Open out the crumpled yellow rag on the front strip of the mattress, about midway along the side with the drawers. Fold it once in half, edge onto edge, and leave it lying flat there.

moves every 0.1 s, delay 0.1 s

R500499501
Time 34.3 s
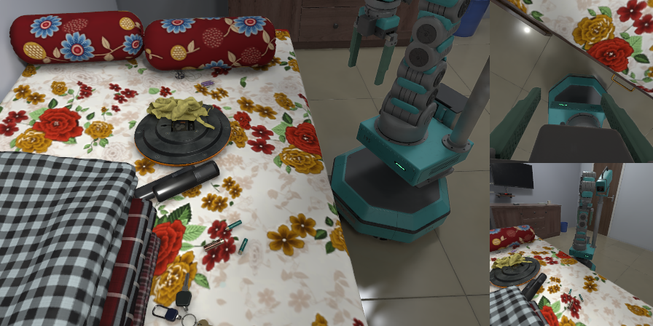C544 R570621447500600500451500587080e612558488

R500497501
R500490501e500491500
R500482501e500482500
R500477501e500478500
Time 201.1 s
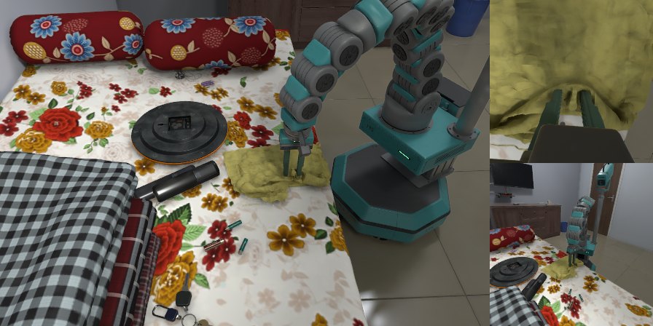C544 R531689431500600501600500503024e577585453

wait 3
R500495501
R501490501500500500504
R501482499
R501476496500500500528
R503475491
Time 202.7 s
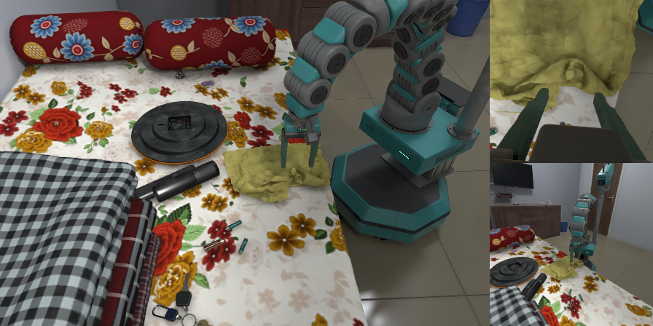C544 R533675425500600500600500503060e581579453

hold
R498501498500500500496
R495503494500500500483
R489506487
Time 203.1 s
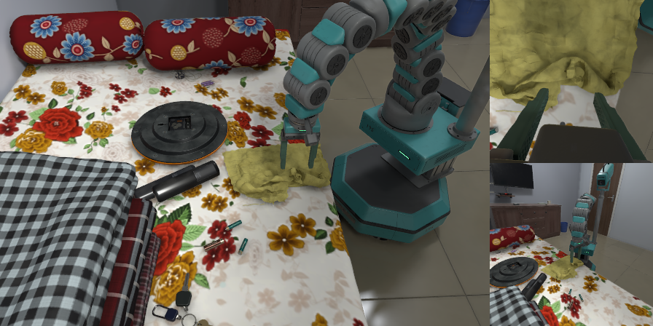C544 R532676424500600500600500503060e580579452

R484509481499500500470
R482511479
R483510480500500500481
R488507485
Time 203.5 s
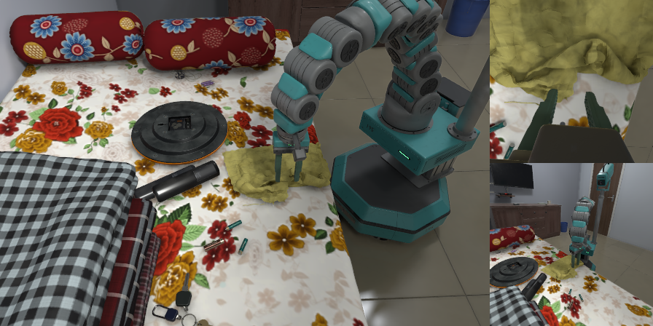C544 R525680416500600500600500503032e572585448

R493504490499500501500
R497502497
R499499500
hold
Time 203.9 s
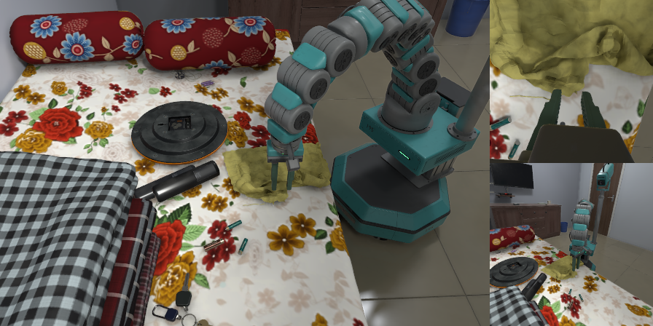C544 R522682412500600500600500503026e568589446

hold
R500504500
R500510499
R500516499
R500518500
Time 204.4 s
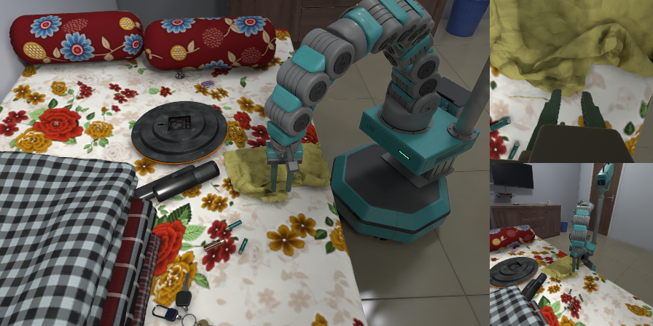C544 R522684411500600500600500503026e567590445

R500516500
R500512499
R500506499
hold
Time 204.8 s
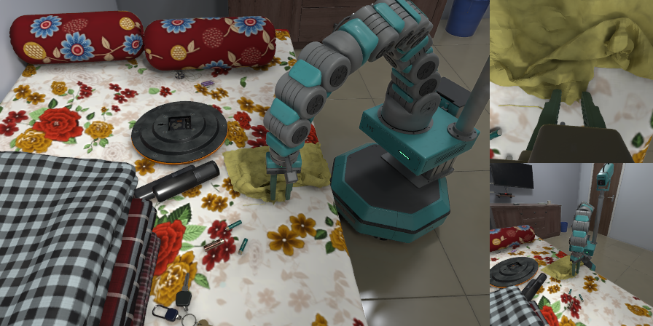C544 R522691411500600500600500503026e566594443

hold
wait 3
R500500501
R500501501500499500490
R500501501500499500490
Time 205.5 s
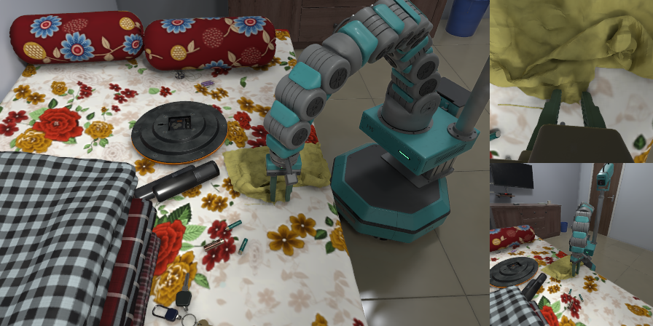C544 R522692411500600500600500503026e566594443

R500502501500500500490
hold
R501501501500500499504
hold
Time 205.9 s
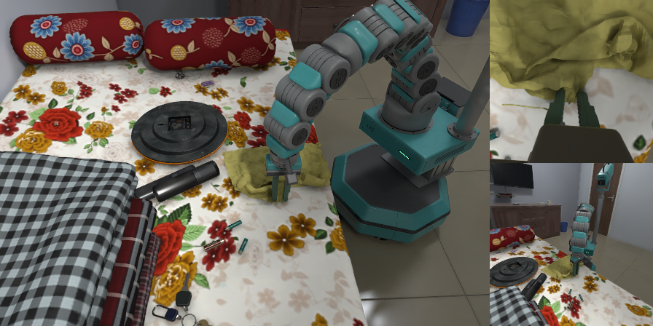C544 R522692411500600500600500504016e566595443

hold
hold
hold
R500502501
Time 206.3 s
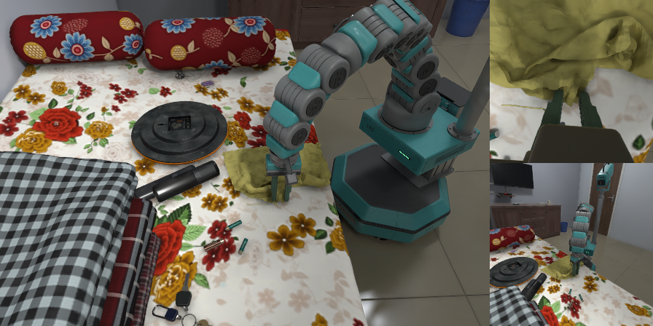C544 R522692411500600500600500504021e566595443

R500502501500500500490
R500502501500500500490
R500501501500500500490
hold
R500502501500500500505
R501502501500500500505
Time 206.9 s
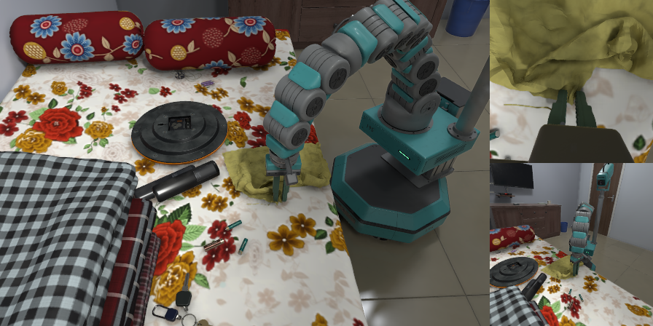C544 R522692411500600500600500504012e566595443

R501502501500501500492
R501502501500501499491
hold
hold
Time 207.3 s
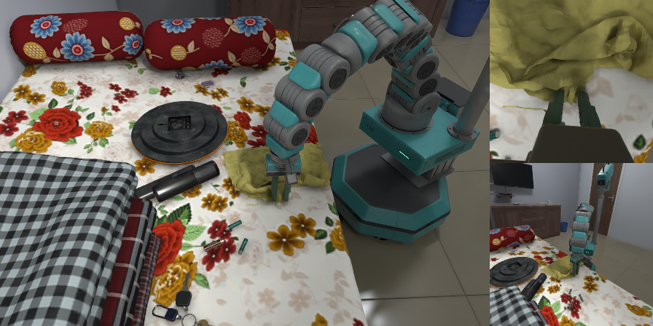C544 R522692411500600500600500503014e566595443

R500501501
hold
R501501501499500500497
R501502501
R500502501500500500497
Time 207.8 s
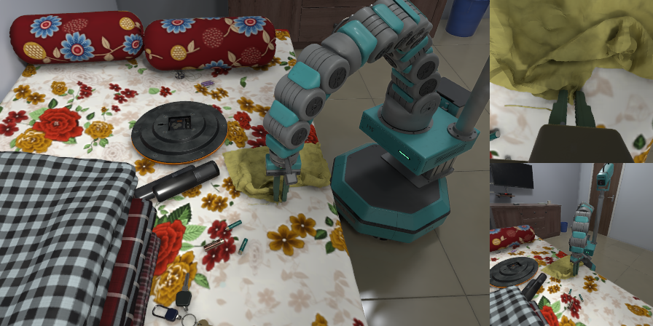C544 R522692411500600499600500503009e566594443

R500501501
R501501501500500500495
hold
hold
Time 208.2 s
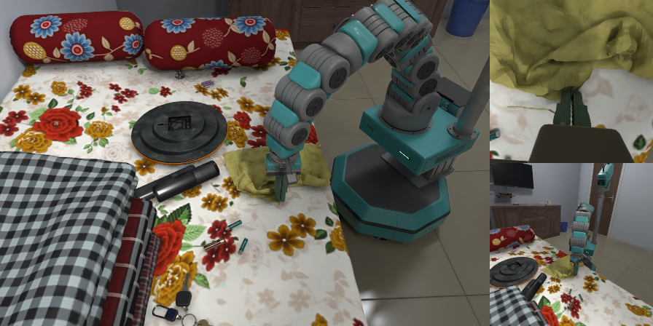C544 R522692411500600500600500503002e566594443

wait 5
R500495501
R500489500
R500479500
R500471500
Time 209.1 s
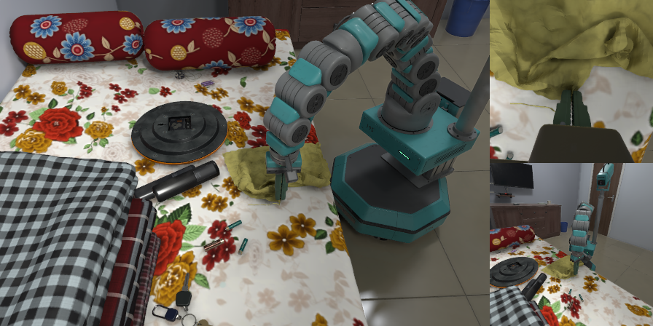C544 R522689411500600500600500503002e566593444

R500467500
R500466501501500499500
R499465500
R500468500
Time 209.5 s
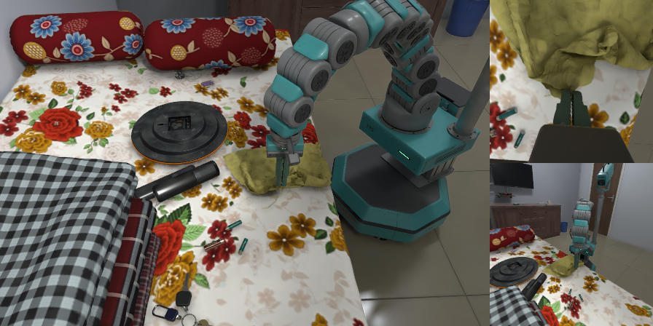C544 R521675410500600500600500503002e567587446

R500476500
R500484500
R500493501
R500498501
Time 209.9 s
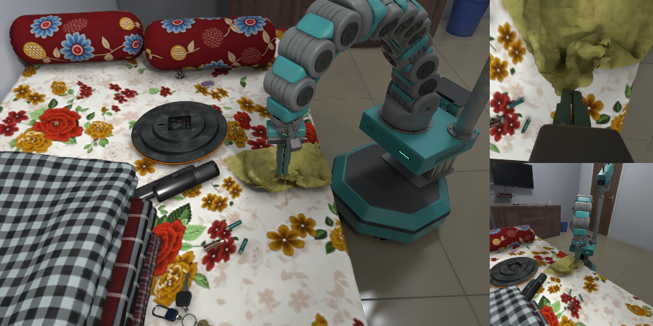C544 R521666410500600500600500503002e567584448

hold
hold
hold
hold
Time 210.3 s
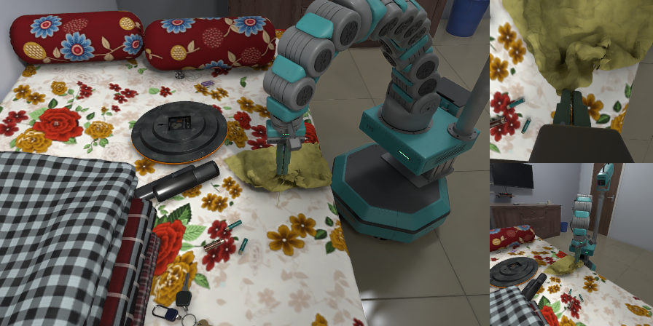C544 R521666410500600500600500503002e567583448

hold
hold
hold
hold
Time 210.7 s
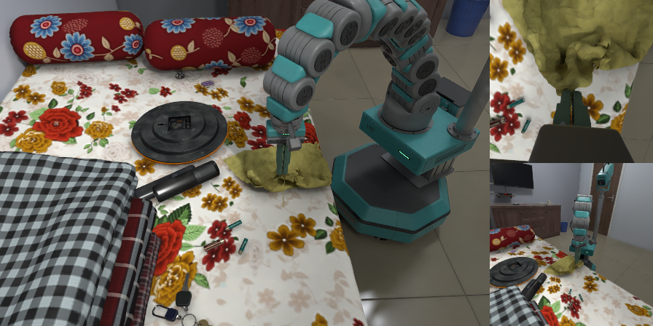C544 R521666410500600500600500503002e567583448

hold
hold
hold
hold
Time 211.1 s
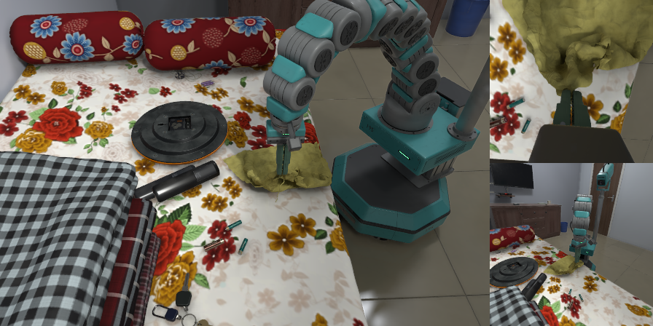C544 R521666410500600500600500503002e567583448

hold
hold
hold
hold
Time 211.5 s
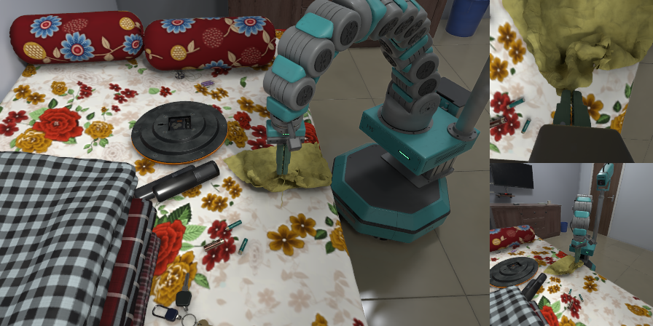C544 R521666410500600500600500503002e567583448

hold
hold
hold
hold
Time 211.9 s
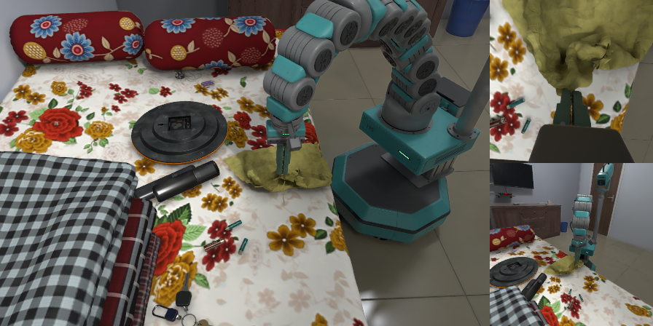C544 R521666410500600500600500503002e567583448

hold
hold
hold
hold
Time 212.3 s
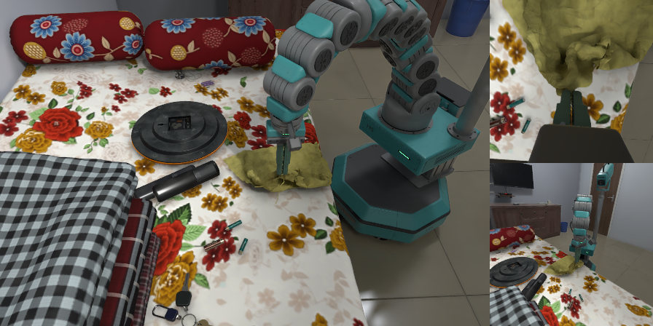C544 R521666410500600500600500503002e567583448

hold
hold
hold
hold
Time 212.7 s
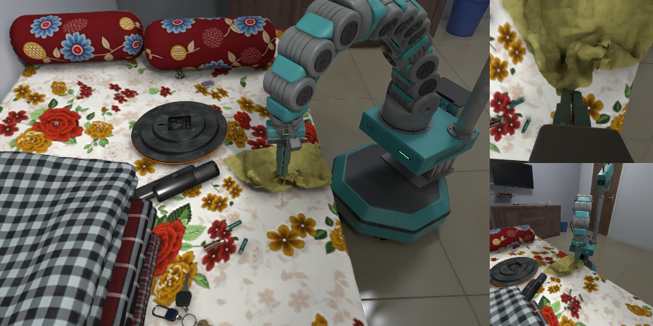C544 R521666410500600500600500503002e567583448

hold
R499500496
R497503489
R495507481
